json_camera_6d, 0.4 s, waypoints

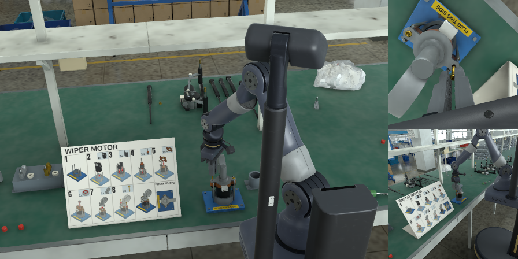R 71 158 1730, 2 85 53, -46 48 -75, 8. Base. Camera 1200, -2 -85 -53
{"arm": {"position": [0.071, 0.158, 1.730], "rotation": [0.886, 0.229, -0.403, -0.463, 0.477, -0.747], "gripper": 0.008}, "base": [0.000, 0.000, 0.000]}

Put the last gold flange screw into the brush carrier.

{"arm": {"position": [0.071, 0.161, 1.732], "rotation": [0.886, 0.229, -0.403, -0.463, 0.477, -0.747], "gripper": 0.000}, "base": [0.000, 0.000, 0.000]}
